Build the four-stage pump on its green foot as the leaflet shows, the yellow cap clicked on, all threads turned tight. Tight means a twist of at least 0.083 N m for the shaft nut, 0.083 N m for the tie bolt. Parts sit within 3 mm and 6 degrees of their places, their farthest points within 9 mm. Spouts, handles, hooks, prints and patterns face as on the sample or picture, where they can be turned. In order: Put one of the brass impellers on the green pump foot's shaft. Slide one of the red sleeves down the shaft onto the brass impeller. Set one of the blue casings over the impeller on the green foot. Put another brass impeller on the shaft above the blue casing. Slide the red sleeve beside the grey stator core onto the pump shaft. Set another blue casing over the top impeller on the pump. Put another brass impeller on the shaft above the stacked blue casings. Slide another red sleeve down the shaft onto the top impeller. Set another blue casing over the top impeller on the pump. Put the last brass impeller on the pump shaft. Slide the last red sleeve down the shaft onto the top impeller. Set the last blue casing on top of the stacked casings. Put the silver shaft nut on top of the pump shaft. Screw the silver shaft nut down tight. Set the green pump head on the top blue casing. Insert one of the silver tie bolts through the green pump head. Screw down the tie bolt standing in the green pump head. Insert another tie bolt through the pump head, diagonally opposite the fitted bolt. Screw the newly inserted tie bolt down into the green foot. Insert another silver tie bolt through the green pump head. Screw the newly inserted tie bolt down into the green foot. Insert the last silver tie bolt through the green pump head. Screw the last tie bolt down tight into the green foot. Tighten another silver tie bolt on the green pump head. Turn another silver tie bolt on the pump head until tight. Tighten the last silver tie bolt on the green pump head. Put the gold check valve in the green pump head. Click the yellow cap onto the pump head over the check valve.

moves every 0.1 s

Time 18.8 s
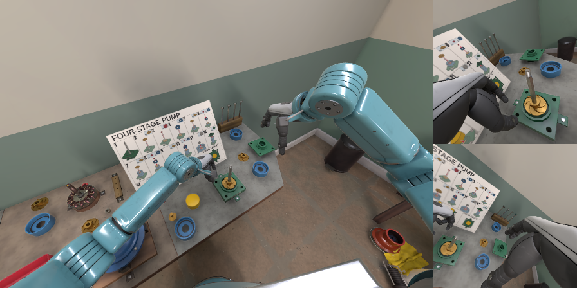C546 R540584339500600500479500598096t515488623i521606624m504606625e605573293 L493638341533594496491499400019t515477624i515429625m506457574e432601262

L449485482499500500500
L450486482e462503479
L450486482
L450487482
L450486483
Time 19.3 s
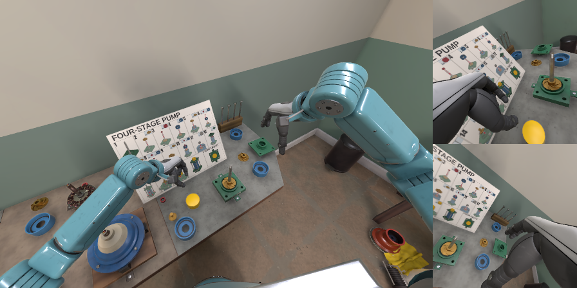C546 R540583339500600500479500598096t515488623i521606624m504606625e605573293 L466631331533594496491498400019t515477624i515430625m506457574e411602250

L450486483
L450486483
L450487482
L450487482
L449486483
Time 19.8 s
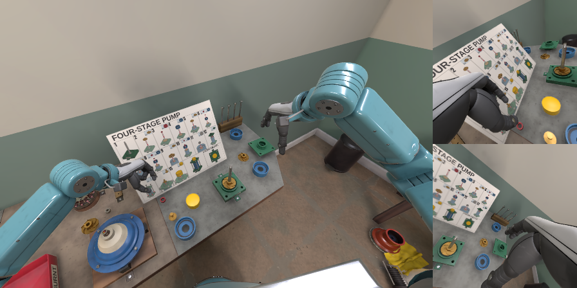C546 R540583339500600500479500598096t515488623i521606624m504606625e605573293 L440624321533594496491498400019t515477624i515430625m506457574e392595237

L449486483
L450487483
L450486483
L450486483
L450486482
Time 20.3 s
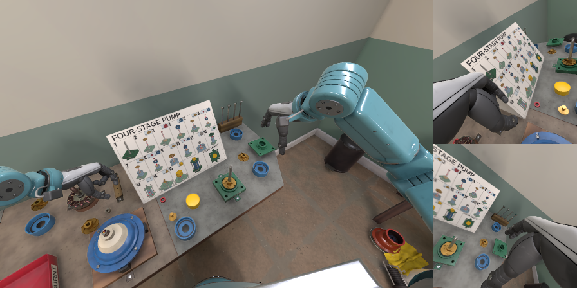C546 R540583339500600500479500598096t515488623i521606624m504606625e605573293 L414616312533594495491498400019t515477624i515430625m506457574e377580222

L450487482
L449487483
L449486483
L450486482
L450486482
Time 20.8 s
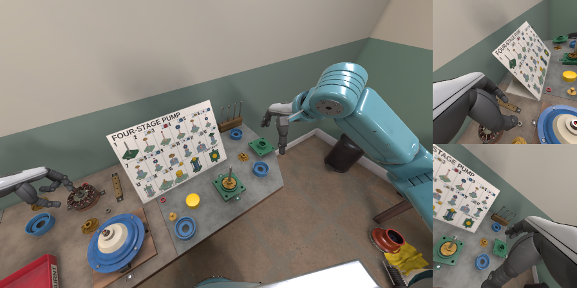C546 R540583339500600500479500598096t515488623i521606624m504606625e605573293 L387609302533594496491498400019t515477624i515430625m506457574e369564210

L450487482
L450489481500499500500
L450492480500498500500
L451498477500496500500
L452503474499493501500
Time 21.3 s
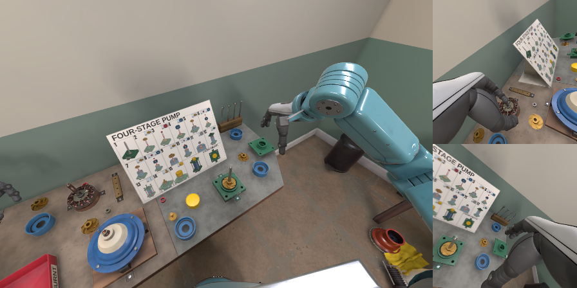C546 R540583339500600500479500598096t515488623i521606624m504606625e605573293 L361605291534594498496499400019t515477624i515430625m506457574e369560204

L455510471499491501500
L457517469500489500500
L461524467500486500500
L466529466499484501500
L470533466499483501500
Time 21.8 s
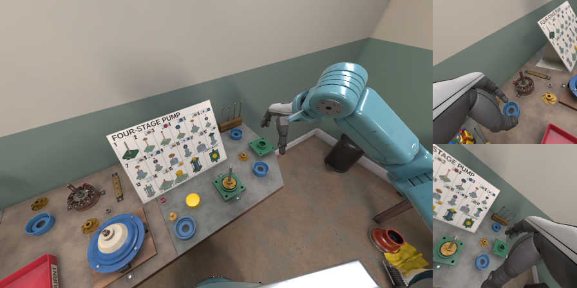C546 R540583339500600500479500598096t515488623i521606624m504606625e605573293 L340616275533594506519499402019t515477624i515430625m506457574e374568196

L473535467500483500500e513515483
L475537467500482500500e513514484
L476537466500482501500
L476537466500482501500
L477537467500482500500
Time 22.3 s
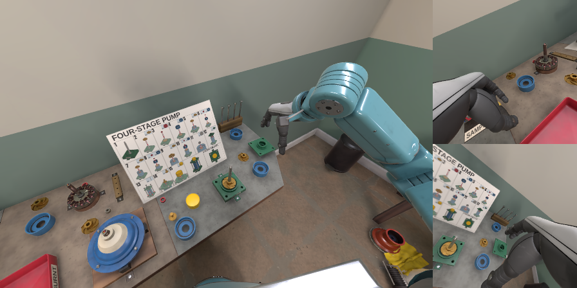C546 R540583339500600500479500598096t515488623i521606624m504606625e604573293 L327635257530594517550500413019t515477624i515430625m506457574e381577189

L478535470500483500500
L480532472500485500500
L482528475500486501500
L484524478500488501500
L487520483500490500500
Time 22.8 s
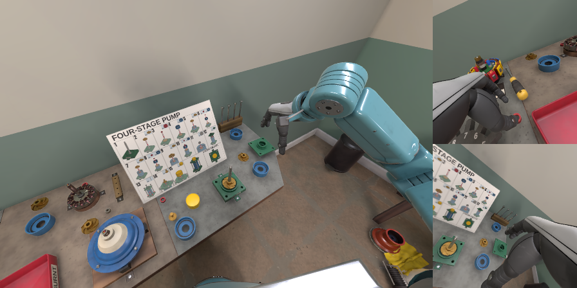C546 R540583339500600500479500598096t515488623i521606624m504606625e604573293 L318650244525594524570500429019t515477624i515430625m506457574e385583190

L490516487499492500500
L494509492
hold
hold
hold
L501505504
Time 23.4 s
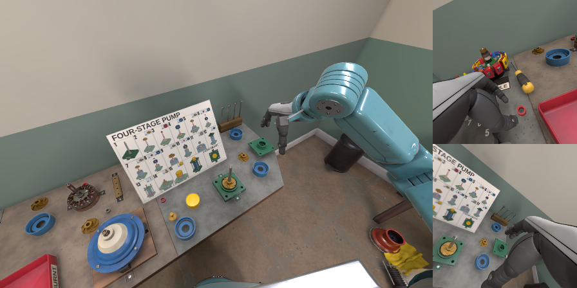C546 R540583339500600500479500598096t515488623i521606624m504606625e604573293 L316653241523594525574500433019t515477624i515430625m506457574e385584192

L502511507
L504515508501500500500
L504516508
L504514507
L504512506
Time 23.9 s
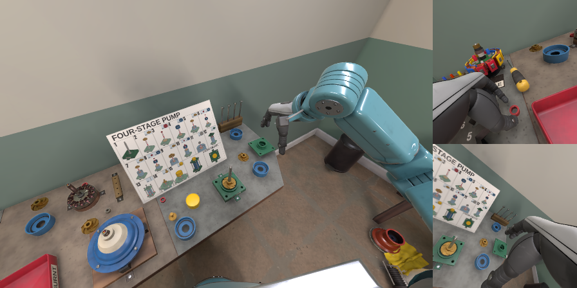C546 R540583339500600500479500598096t515488623i521606624m504606625e604573293 L317660245523594526574500432019t515477624i515430625m506457574e385587198

L504510504
L503507502
L501504501
hold
hold
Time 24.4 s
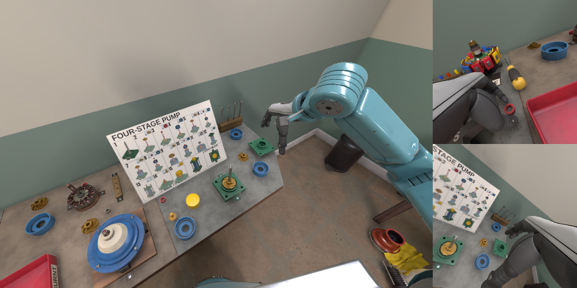C546 R540583339500600500479500598096t515488623i521606624m504606625e604573293 L318663246523594525574500432019t515477624i515430625m506457574e385589200

Lt500498500i500503500
Lt500495500i500505500
hold
Lt500495500i500505500
Lt500495500i500505500
Lt500495500i500505500
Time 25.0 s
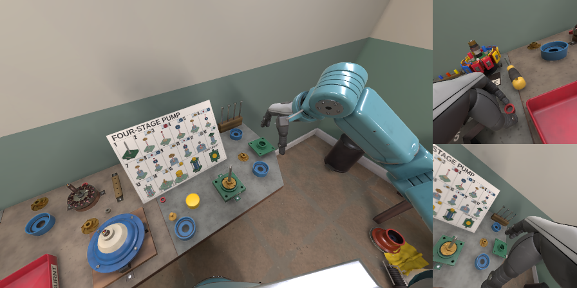C546 R540583339500600500479500598096t515488623i521606624m504606625e604573293 L318663246523594525574500432012t516474625i516436626m506457574e385589200

Lt499494500i500506500
Lt499494500i500506500
Lt499496499i500504499
Lt500490497i501508497m500500498
Lt501485495i502512495m501500497
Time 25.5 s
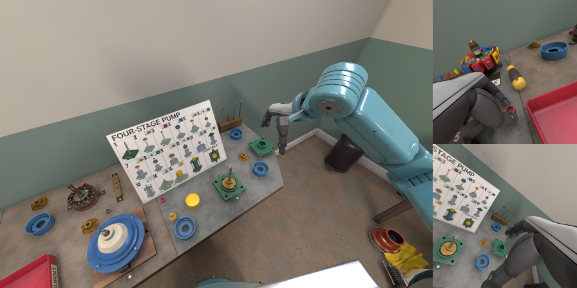C546 R540583339500600500479500598096t515488623i521606624m504606625e604573293 L318663246523594525574500432009t516472625i515440626m506457574e385589200

hold
Lt500484496i502513496m500500497
Lm500500497
Lm500500497
Lm500500497
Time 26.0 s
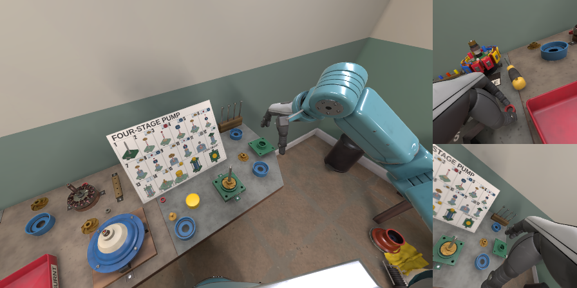C546 R540583339500600500479500598096t515488623i521606624m504606625e604573293 L318663246523594525574500432008t516471625i515440626m507457569e385589200

hold
Lm500500497
hold
hold
Lm500500497e503504504
L500496501
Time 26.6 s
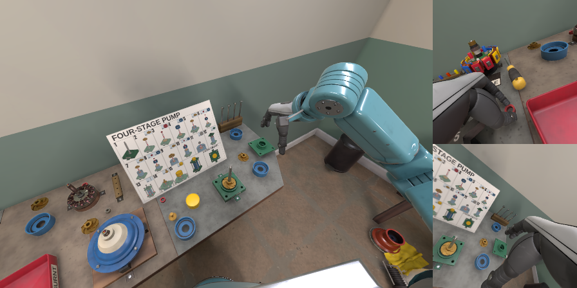C546 R540583339500600500479500598096t515488623i521606624m504606625e604573293 L318663246523594526574500433007t515470625i515439626m507456564e386589200

L500487501e505503493
L498475503t501488496i502512496m500499499
L496465507500502500500t501492498i501508498
L493457513500504500500t501493498i501507498m500499500
L491452518500504500500m500500501
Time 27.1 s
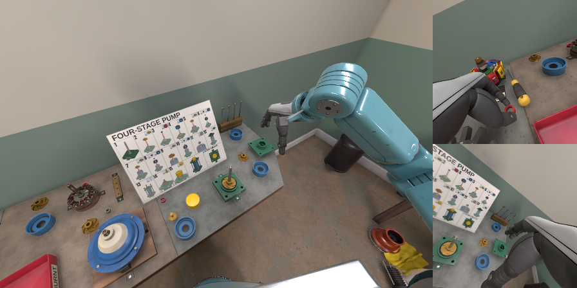C546 R540584339500600500479500598096t515488623i521606624m504606625e605573293 L316647250524594525571500430009t515471625i515439626m507455563e386587195

L490449521500505500500m500500502
L490448522500505500500
L491449523500505500500
L495450525500506500500
L502452527500506500500
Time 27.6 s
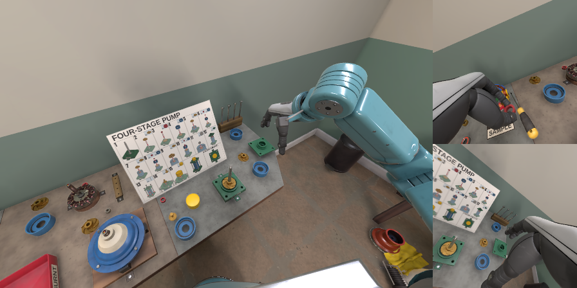C546 R540584339500600500479500598096t515488623i521606624m504606625e605573293 L312620262526594522564500423008t515471624i515439626m507456565e377576197

L511455530501506499500
L522462531501507499500t501492498
L533471532500507500500t501491498i501510497
L541481531500507500500t502489497i502511496m500500499e501499494
L546489529500506500500t501488497i502512496
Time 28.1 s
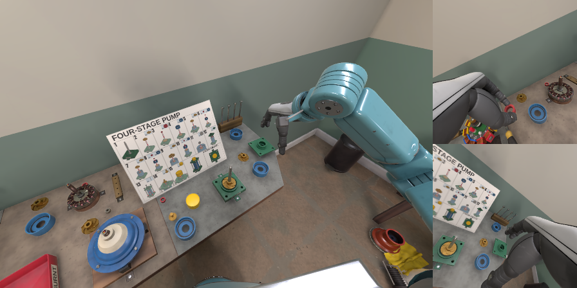C546 R540583339500600500479500598096t515488623i521606624m504606625e604573293 L328604278528594518555500416008t516471625i515439626m507456564e374571198

L549495527501505499500t501487497i502513496
L550498525501505499500t501485496i502514496m500499499
L550500525500506499500
L550500525500506500500i502514495
L551500526501505500500
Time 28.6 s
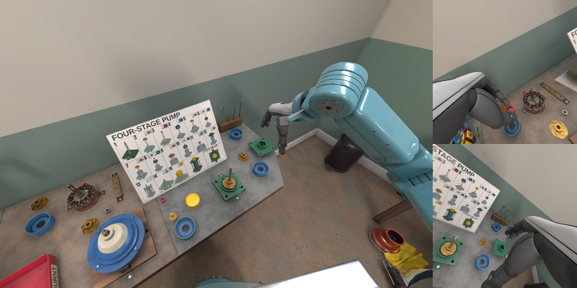C546 R540583339500600500479500598096t515488623i521606624m504606625e604573293 L351603291530594516547500412008t516470625i515439626m507455563e376573197

L551500525501505499500e496495507
L550499525500505499500e494493511
L550500525500505500500e493493515
L550500526501505500500
L550500526501505499500
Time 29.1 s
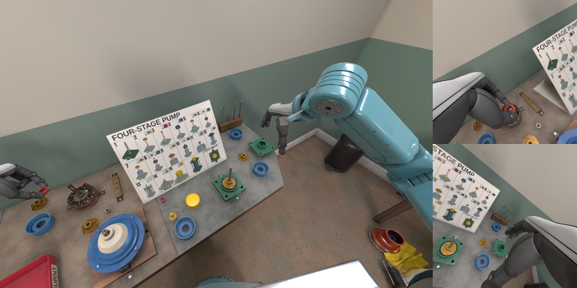C546 R540584339500600500479500598096t515488623i521606624m504606625e604573293 L380603306531594513539500408008t516470625i515440626m507455563e373570204

L550499525500505499500
L550500525500505500500
L551500525500505500500
L552500526500505499500
L551500526500506499500
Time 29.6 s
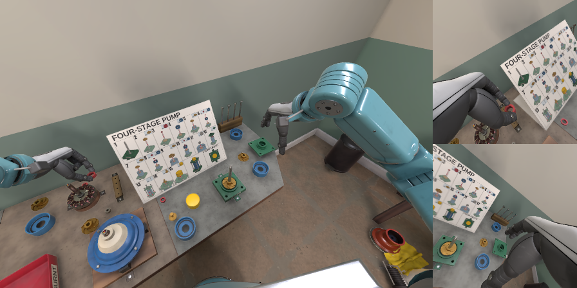C546 R540583339500600500479500598096t515488623i521606624m504606625e604573293 L407603319533594510530499405008t516470625i515440626m507455563e375578222

L551500525501506500500
L550500525501505500500
L551500525500505500500
L551501524500505500500t501488497i502512496
L552502522500505500500t500492498i501508498
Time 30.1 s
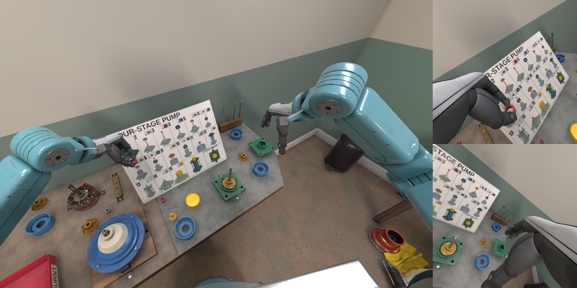C546 R540583339500600500479500598096t515488623i521606624m504606625e604573293 L434603332533594507521500402008t516471625i515440626m507455563e388587245

L552503520500505500500t500493498i501507498
L553503518501505499500m500501501
L554505515501505499500
L555506513500505500500m500501502
L555507510500505500500
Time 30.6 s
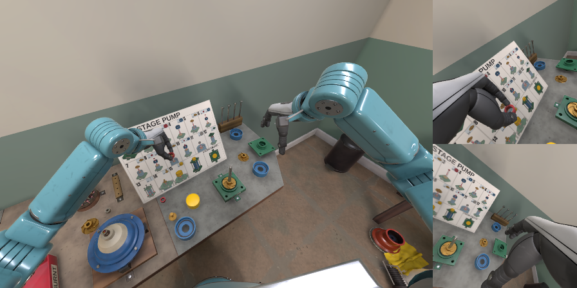C546 R540583339500600500479500598096t515488623i521606624m504606625e604573293 L462606341534594504512499401009t515471625i515439626m507456564e406591261

L555508508500505500500
L555510506501505500500e532500517
L555510504501505500500e531498516
L554511502500505500500t501491498i501508497e533499513
L552511502500505499500t501492499i501507498m500500499e535500511
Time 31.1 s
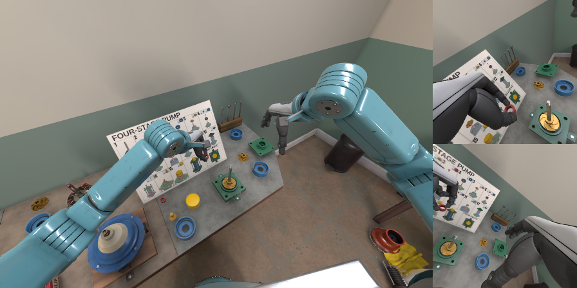C546 R540584339500600500479500598096t515488623i521606624m504606625e605573293 L491611344534594500502499400008t515471625i515439625m507456565e423591271

L548510501500504499500t501491498i501508498e533500508
L543509501501504500500t501490497i501510497e530499507
L536510501501503500500t501491498i502509498m500499499e524496506
L528512501500502500500t500493499i501508498e515494506
L519513500500502499500m499500500e507494506
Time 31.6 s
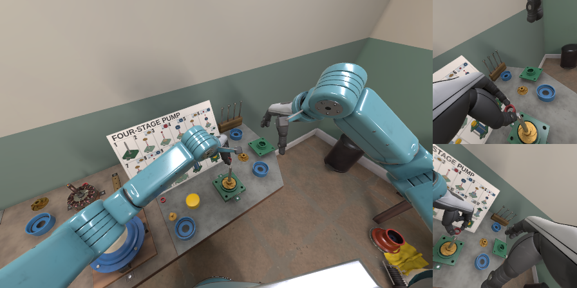C546 R540584339500600500479500598096t515488623i521606624m504606625e604573293 L510617344534594498497500400009t515471625i516439626m507455563e437590275

L509514500t501493498e500497503
L502511500m500501501e498499501
Lm500500501
hold
L500500500
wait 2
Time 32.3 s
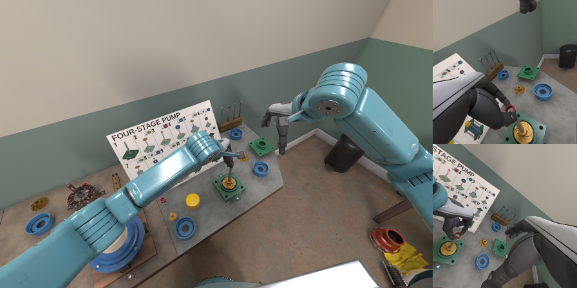C546 R540584339500600500479500598096t515488623i521606624m504606625e605573293 L512621344535594499496500400009t516471625i515439626m506456565e437589275

L500502500501500501500
L500504499
L500507499501500500500
L499508500
L499511500
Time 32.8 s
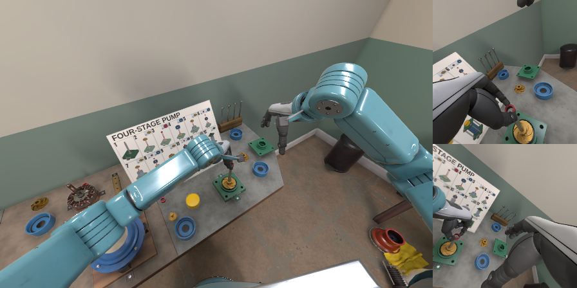C546 R540584339500600500479500598096t515488623i521606624m504606625e605573293 L512623344534594500496501400009t516471624i515439626m506456565e437590274

L500515500
L500519500
L500522500
L500524500
L500525500e500502498
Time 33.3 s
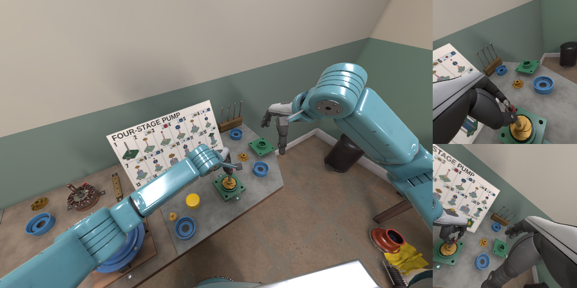C546 R540584339500600500479500598096t515488623i521606624m504606625e605573293 L512633344534594500496501400009t516471625i515439626m506456565e438593272

L500524500e498498502
L499522501e499498502
L500520500e500499501
L500517500e500497502
L500515500e500497503
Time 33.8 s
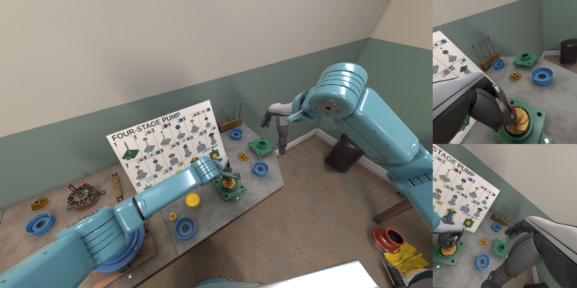C546 R540584339500600500479500598096t515488623i521606624m504606625e604573293 L512645344534594500496501400009t516471625i515439626m506456565e438592273

L500513500e501498502
L500511500e501498502
L500509500e501497502
hold
L500502500
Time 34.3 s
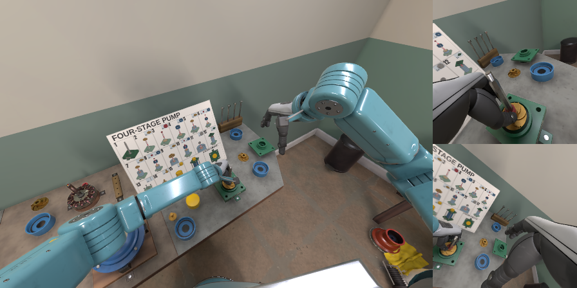C546 R540584339500600500479500598096t515488623i521606624m504606625e605573293 L512650344534594500496501400009t516471625i515439626m506456565e439591274

L500500500
Lt499493499
hold
Lt500496499i501504499
Lt501499500i500501500
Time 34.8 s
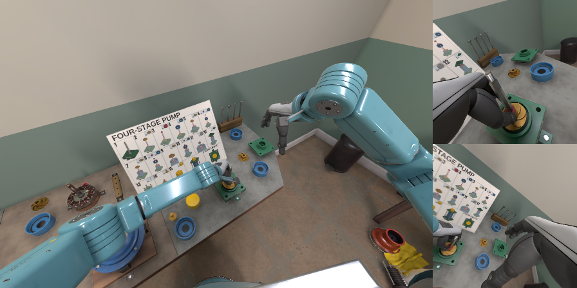C546 R540584339500600500479500598096t515488623i521606624m504606625e605573293 L512650344534594500496501400009t515471625i515439626m506456565e439591274

Lt501501500i500499500
Lt501501500i500498500
Lt500502500i499498500
Lt500503500i499497500
Lt500507499i500491499m500500502
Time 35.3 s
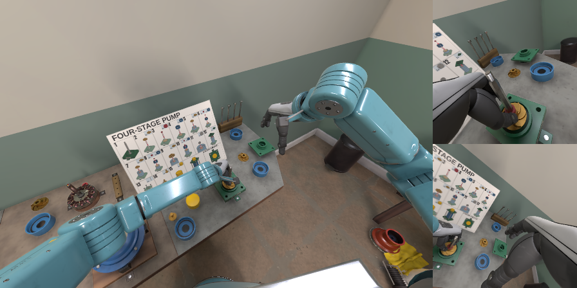C546 R540584339500600500479500598096t515488623i521606624m504606625e605573293 L512650344534594500496501400013t516474625i515436626m506455565e439591274

Lt500505499i500492499
Lt499502500m500502505
Li500498500m500502505
L498496500m500500506
L494488500m500499505
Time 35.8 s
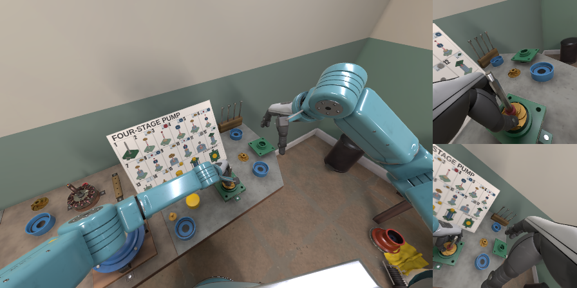C546 R540584339500600500479500598096t515488623i521606624m504606625e604573293 L511650344534594500496501400020t515478625i515428625m506457571e438591274

L487479499m500500502
L478474496500502500500i500501500m500500502
L471477488500506500500t500505499i500496500
L465488476500512500500t500510499i500490500e449493493
L463499467499517500500t500515500i500485500
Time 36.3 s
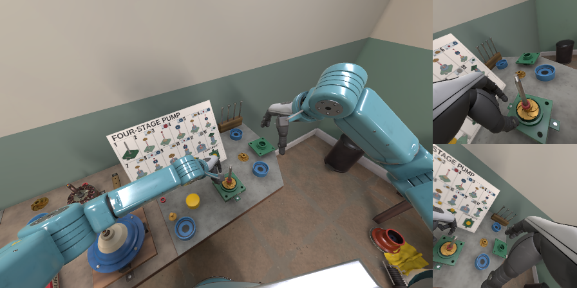C546 R540584339500600500479500598096t515488623i521606624m504606625e604573293 L499639339534594498487502401025t515481624i515425625m506457574e421588272

L463506462499519500500t500518500i500483500
L465510461499520500500t500519500i500482500
L465512461499520500500t500516500i500485500
L466512463499519500500
L468512465499518500500
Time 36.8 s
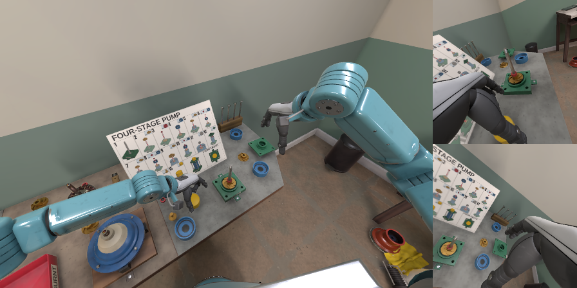C546 R540583339500600500479500598096t515488623i521606624m504606625e605573293 L481643318531594486455501411063t515506625i515400625m506457574e397583262

L471511468499516500500e474480490
L475510473499514500500e479481492
L479508477499512500500
L483507481499510500500
L488504487499507500500
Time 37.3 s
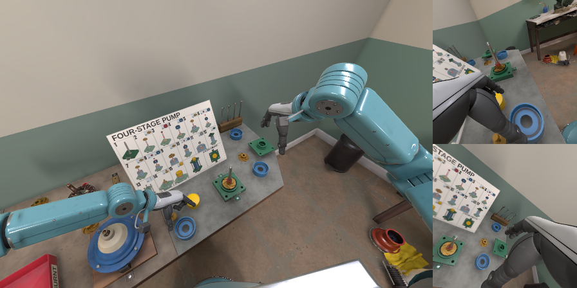C546 R540584339500600500479500598096t515488623i521606624m504606625e605573293 L468648304526594478435501424064t515507625i515399625m506457574e387575257

L494502494
hold
hold
L502506498500500501500
L504512495
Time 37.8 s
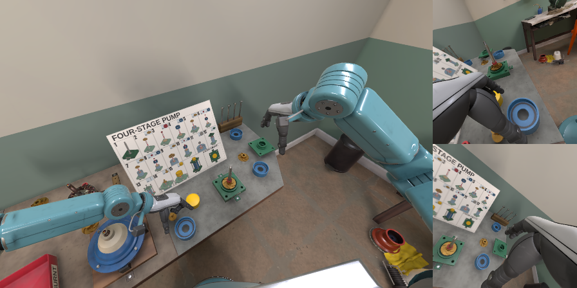C546 R540584339500600500479500598096t515488623i521606624m504606625e605573293 L467649302525594477433500426064t515507625i515399625m506457574e386575257

L506516494
L506516495
L506514495
L504512495
L504510496
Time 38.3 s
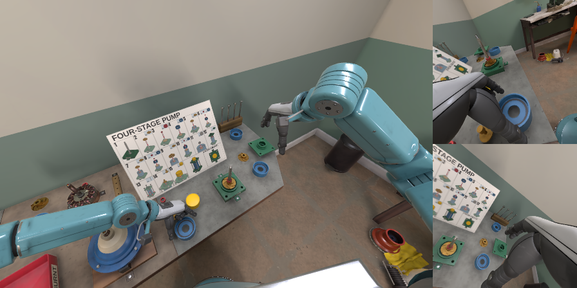C546 R540584339500600500479500598096t515488623i521606624m504606625e605573293 L470657299525594477433499426064t515507625i515399625m506457574e389579256

L503507498
L501504499
hold
hold
L500500500t500498500i500501500
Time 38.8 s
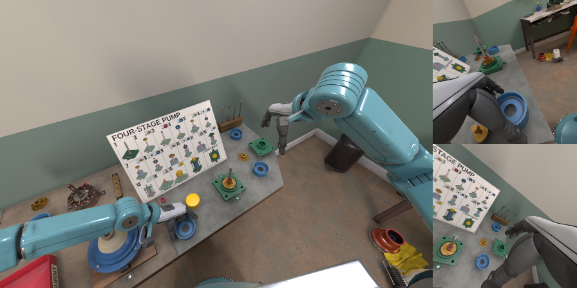C546 R540584339500600500479500598096t515488623i521606624m504606625e605573293 L470659299525594477433500426064t515507625i515399625m506457574e390581256

Lt500496500i500503500
Li500503500
Lt500497500i500504500
Lt500497500i500504500
Lt500496500i500504500
Li500504500
Lt500497500i500504500
Lt500497500i500504500
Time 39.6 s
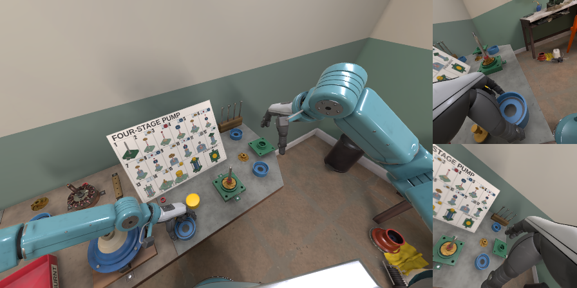C546 R540584339500600500479500598096t515488623i521606624m504606625e605573293 L471659299525594477433500426051t515499625i515409626m506457574e390581256

Lt500497500i500504500
Lt500497500i500504500
Lt500499500i500501500
Lt500493500i500507500m500500498
Lt501487500i501513500m500500497
Lt501484500i501516500
Lt501483500i501517500m500500497
Li501517499m500500497
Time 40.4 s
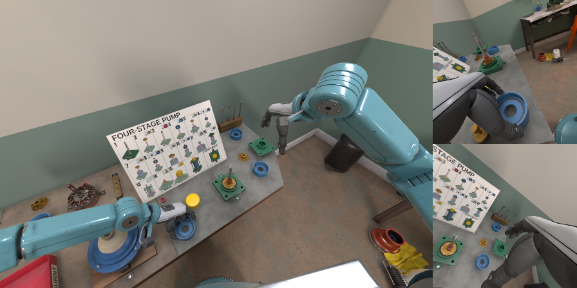C546 R540584339500600500479500598096t515488623i521606624m504606625e605573293 L470659299525594477433500426046t515496625i515413626m506456571e390581256

Lm500500497
Lm500500497
hold
L500494500m500500497
L501485501
L504475504500499500500m500500497
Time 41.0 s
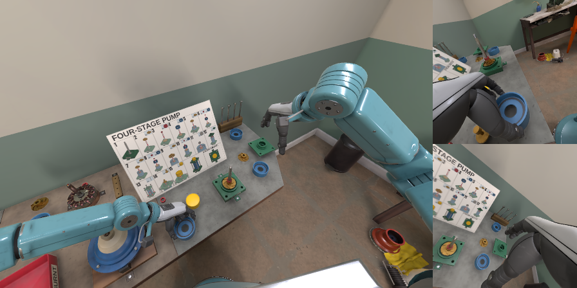C546 R540584339500600500479500598096t515488623i521606624m504606625e605573293 L471656299525594477433500426046t515496625i516413625m506456566e389580256

L509467509500497500500
L515460516500496500500
L520457521500495500500m500499498
L523456524500493500500e510489521
L524456525500493500500
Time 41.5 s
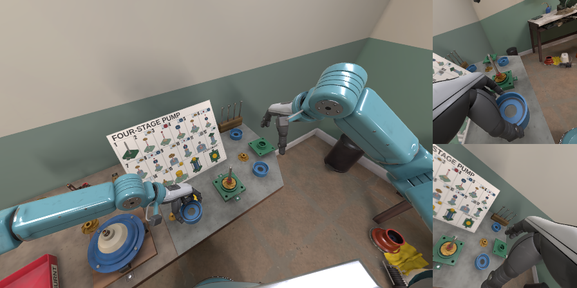C546 R540584339500600500479500598096t515488623i521606624m504606625e605573293 L479636308526594479439499421047t515496625i516413625m506456563e390575262

L525458526500493500500
L526460527500493500500
L528464530500492500500
L531468533500492500500
L533476535500493500500
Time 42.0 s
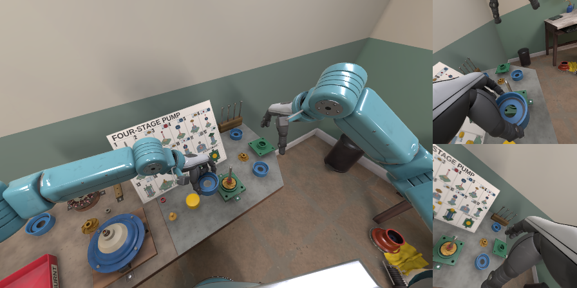C546 R540584339500600500479500598096t515488623i521606624m504606625e605573293 L493616323529594482450499413047t515496625i516413625m506455563e403570276

L533485536501493500500
L532493534501494500500e538494520
L529498531501494500500e536494516
L524503526501495500500
L518507520501496500500
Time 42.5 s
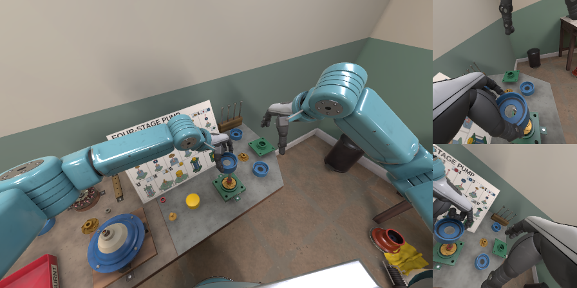C546 R540584339500600500479500598096t515488623i521606624m504606625e604573293 L508612340530594486460499408047t515496625i516413625m506455563e422567286

L512511514
L506512507
L502510502
hold
L499502500500499500500
